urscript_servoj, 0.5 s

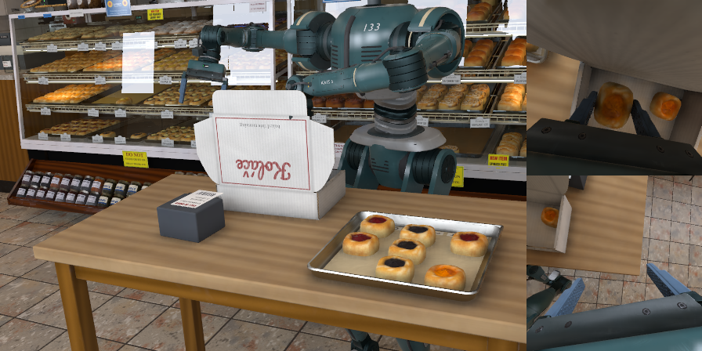R joints 91 100 -82 128 89 -73 -13, 375 -395 237, 42 10 -90, 62 -76 20, 110. L joints 86 21 -100 109 69 -86 112, 420 47 106, 24 9 -97, 37 -93 0, 59. Torso joints 408. Base. Camera 1472 1105 559, -63 -72 -29, -73 68 -8
servoj([1.5907, 1.7428, -1.4334, 2.2268, 1.5521, -1.2678, -0.2222]) # right
rq_move(0) # right
servoj([1.5072, 0.3667, -1.7516, 1.9064, 1.2034, -1.4950, 1.9601]) # left
rq_move(119) # left
set_torso([0.408])
set_base([0.000, 0.000, 0.0000])

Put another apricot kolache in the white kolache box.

servoj([1.5926, 1.7425, -1.4313, 2.2271, 1.5541, -1.2700, -0.2221]) # right
servoj([1.4926, 0.1568, -1.7277, 1.6523, 1.2302, -1.4904, 1.8986]) # left
rq_move(122) # left
